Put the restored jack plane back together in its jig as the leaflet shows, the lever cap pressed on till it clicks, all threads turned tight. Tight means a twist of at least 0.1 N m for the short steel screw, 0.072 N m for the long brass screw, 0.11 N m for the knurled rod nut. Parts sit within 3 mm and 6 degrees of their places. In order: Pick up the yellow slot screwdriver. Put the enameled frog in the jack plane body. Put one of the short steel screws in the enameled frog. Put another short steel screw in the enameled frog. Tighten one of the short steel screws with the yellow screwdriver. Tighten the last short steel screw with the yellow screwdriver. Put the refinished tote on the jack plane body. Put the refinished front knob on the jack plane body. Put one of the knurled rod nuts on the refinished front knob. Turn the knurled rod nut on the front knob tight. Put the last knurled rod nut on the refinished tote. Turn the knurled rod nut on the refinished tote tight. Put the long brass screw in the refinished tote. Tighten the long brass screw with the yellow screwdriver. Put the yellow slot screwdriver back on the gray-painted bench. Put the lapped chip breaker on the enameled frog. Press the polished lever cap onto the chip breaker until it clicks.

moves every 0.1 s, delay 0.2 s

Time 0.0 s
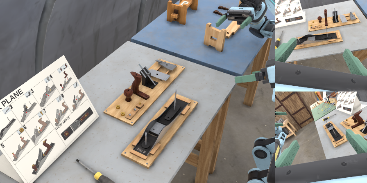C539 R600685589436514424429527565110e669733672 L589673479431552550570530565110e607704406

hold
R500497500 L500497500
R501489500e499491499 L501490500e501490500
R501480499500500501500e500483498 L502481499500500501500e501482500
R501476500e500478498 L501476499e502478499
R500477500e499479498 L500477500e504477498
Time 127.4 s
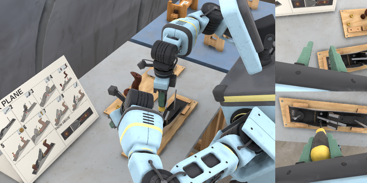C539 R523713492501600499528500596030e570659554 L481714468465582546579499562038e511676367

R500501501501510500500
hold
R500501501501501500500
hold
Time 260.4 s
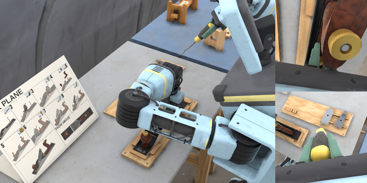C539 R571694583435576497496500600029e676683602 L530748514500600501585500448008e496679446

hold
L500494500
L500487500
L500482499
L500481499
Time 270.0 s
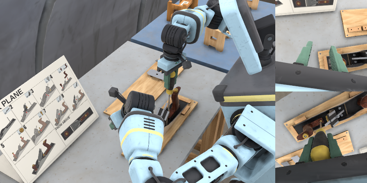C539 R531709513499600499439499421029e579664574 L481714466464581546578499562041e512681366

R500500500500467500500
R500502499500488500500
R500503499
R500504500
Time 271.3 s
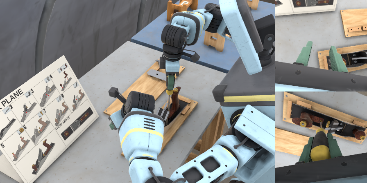C539 R531710513499600499498499400029e578669574 L481715466464581546578499562041e512681366

hold
hold
R499501500500522500500
R499501500500544500500e502491499
R499501500500551500500
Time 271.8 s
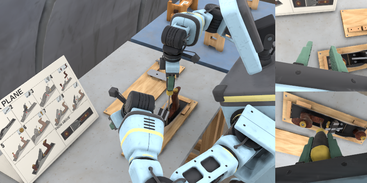C539 R531711513499600499498499400029e578669575 L481714466464581546578499562041e512681366

R500501500500551500500
R500501500500552500500
R500501500501552500500e504488499
R500501500501552500500
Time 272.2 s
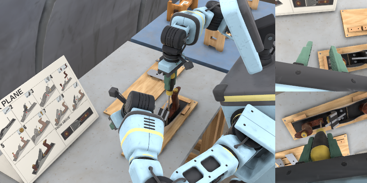C539 R531711513500600500432500427029e578666574 L481715466464581546578499562041e512681366

R500501501501552500500
R500501501501552500500
R500501501500552500500e504486497
R500501500501552500500
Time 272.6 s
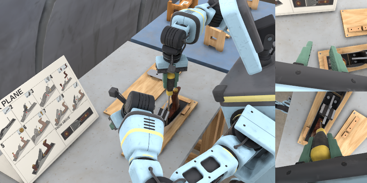C539 R531711513500600500400500496029e580661573 L481714466464581546578499562041e512681366

R500501500501552500500
R500501500501552500500
R501501501501552500500
R501501500501552500500
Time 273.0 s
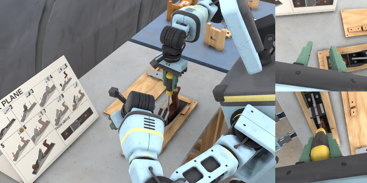C539 R531711513500600500427500569029e581656572 L481715466464581546578499562041e512681366

R500500500501549499500
R500498500501528499500e503489495
R500495500500503500500
R501495500500474500500
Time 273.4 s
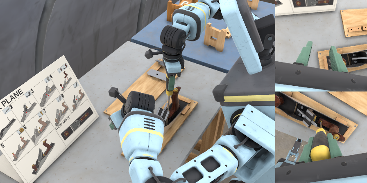C539 R531711513501600500496500600029e583651571 L481715466464581546578499562041e512681366

R500498500500452500500
R499500501500443500500
R499500501500441500500e496513504
R500500500500442500500
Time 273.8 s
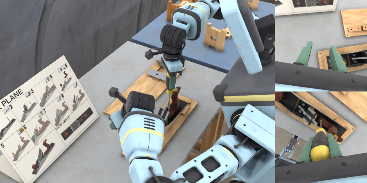C539 R531709513501600500466500594029e582652571 L481714466464581546578499562041e512681366

R500499499499442500500
R500499500499441500500e496513503
R500500500500441500500
R500500500500441500500
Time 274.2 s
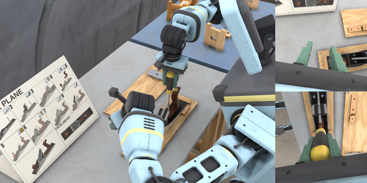C539 R531709513500600501405500532029e580659573 L481714466464581546578499562041e512681366

R500500499500441500500e497511502
R500500500499441500500
R500500500500441500500
R500500500500441500500e497509500
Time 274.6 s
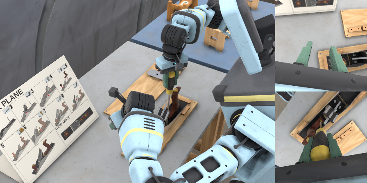C539 R531709513499600500416500446029e579664574 L481714466464581546578499562041e512681366

R500500499500445500500
R500501499500465500500
R500502500
R500503500500498500500
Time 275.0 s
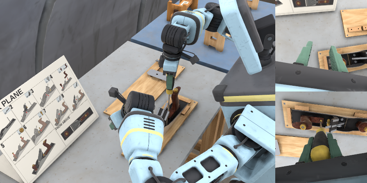C539 R531709513499600499487499401029e578669574 L481715466464581546578499562041e512681366

R500504500
hold
R500501500
hold
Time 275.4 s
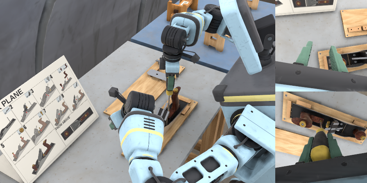C539 R531711513499600499498499400029e577670574 L481714466464581546578499562041e512681366

hold
R500501500500522500500
R500501500500544500500
R500501500500552500500e504490501
R500501500500552500500
R500501500500552500500
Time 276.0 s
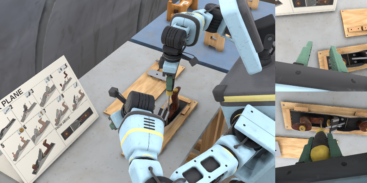C539 R531711513499600500466500406029e578669574 L481715466464581546578499562041e512681366

R500501500500552500500
R500501501500552500500e503488498
R500501501500552500500
R500501500500552500500
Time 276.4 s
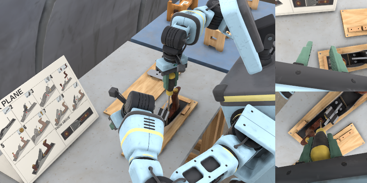C539 R531711513499600500409500459029e579664574 L481715466464581546578499562041e512681366

R500501500501552500500
R500501500501551500500
R500501500500552500500e504487497
R500501500500552500500
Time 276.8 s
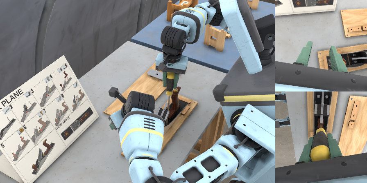C539 R531711513500600500407500536029e580660573 L481715466464581546578499562041e512681366

R500501500501552500500
R500501500501552500500
R500500500500548500500
R500498500500528500500e503490496
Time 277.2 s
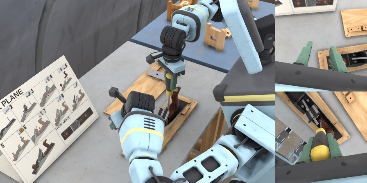C539 R531711513501600500460500592029e582654572 L481715466464581546578499562041e512681366

R500495500500504500500
R500495500500474500500
R500498500500452500500
R499500500500442500500
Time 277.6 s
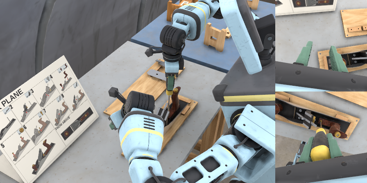C539 R531710513501600500501500600029e583651571 L481715466464581546578499562041e512681366

R499500500500441500500e496512503
R500500500500441500500
R500499500500441500500
R500499500499441500500
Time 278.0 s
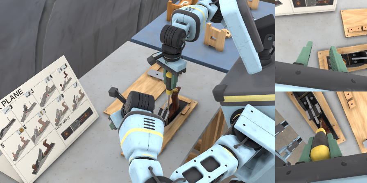C539 R531710513501600501428500570029e581656572 L481715466464581546578499562041e512681366

R500500500499442500500e497512503
R500500500500441500500
R500500499500442500500
R500501499500441500500e497510501
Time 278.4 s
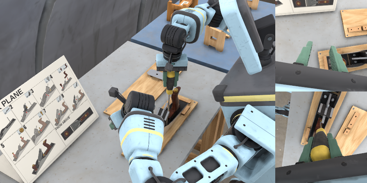C539 R531709513500600500401500487029e579662574 L481714466464581546578499562041e512681366

R500500500500441500500
R500500500500442500500
R500500500500446500500
R500501500500465500500
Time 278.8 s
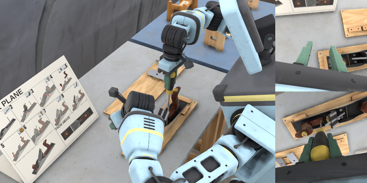C539 R531709513499600500448500415029e578667574 L481714466464581546578499562041e512681366

R500501499
R500503499500498499500
R500504500
R500503500500500500500
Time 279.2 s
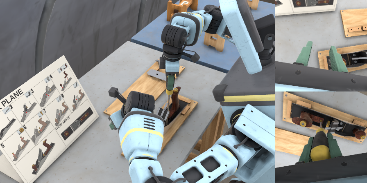C539 R531710513499600499498499400029e577670574 L481715466464581546578499562041e512681366

hold
hold
R500500501
R500497501
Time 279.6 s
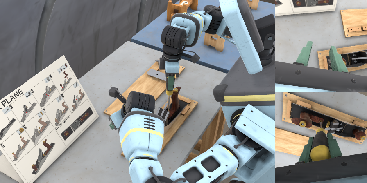C539 R531710513499600499498499400029e577671574 L481714466464581546578499562041e512681366

hold
R500500500
R500503500e501498501
R500504500
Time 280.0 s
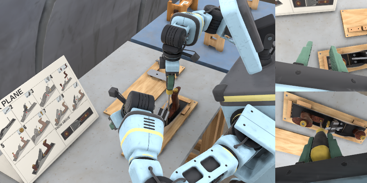C539 R531710513499600499498499400029e577670574 L481715466464581546578499562041e512681366

R500503500
hold
hold
R499501500500522500500
R499501500500544500500
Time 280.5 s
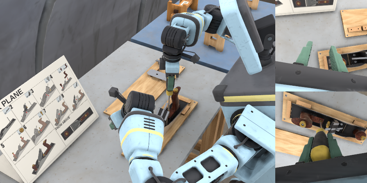C539 R531711513499600499498499400029e577670574 L481714466464581546578499562041e512681366

R500501500500551500500
R500501500501552501500
R500501501501553500500e503489499
R500501501500552500500
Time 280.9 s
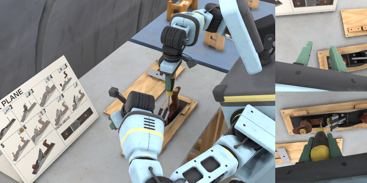C539 R531711513500600500449500414029e578668574 L481714466464581546578499562041e512681366

R500501501500552500500
R500501500501552500500
R500501500501553500500e503487497
R500501500501552500500
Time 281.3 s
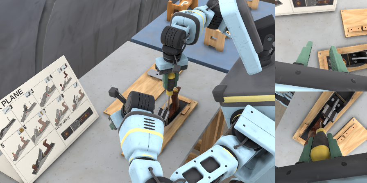C539 R531711513500600500403500476029e579664574 L481715466464581546578499562041e512681366

R500501501501552500500
R500501501501552500500
R500501501501552500500
R500501500501552500500e504486496
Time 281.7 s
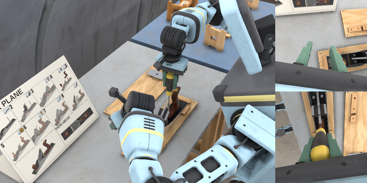C539 R531711513500600500416500553029e580659573 L481715466464581546578499562041e512681366

R500501500501552500500
R500500500501547500500
R500498500501527500500
R500495500501503500500
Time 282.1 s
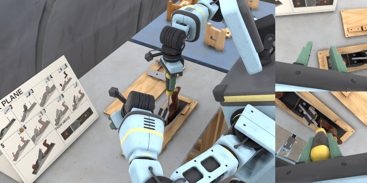C539 R531711513501600500480500598029e582654572 L481714466464581546578499562041e512681366

R500495500501474500500
R500497501500452500500e497509503
R500500500499443500500
R500500500499442500500
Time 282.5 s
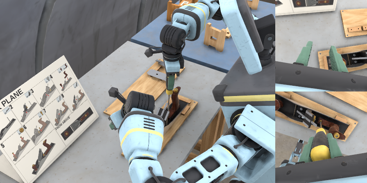C539 R531710513501600501485499599029e582653571 L481714466464581546578499562041e512681366

R500500500500442500500
R500500500500441500500e497510502
R500500500500441500500
R500500500499441500500
